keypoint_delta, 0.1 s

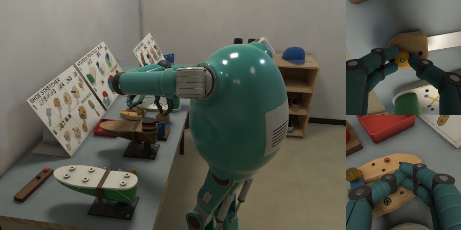R -227 782 1542, -53 60 -60, -75 0 66, 0, tips 0 -5 144, 12 3 146, -12 3 145. L -48 776 1465, -1 100 -1, -86 0 51, 13, tips 0 16 145, 12 -14 146, -12 -15 146. Base. Camera 834, 0 48 88, 100 0 0

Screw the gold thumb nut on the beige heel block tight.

R501503500500500500500500500t500501499i500499500m500500500 L502500501517500500483500500t500490496i500506498m500506498 B500500500
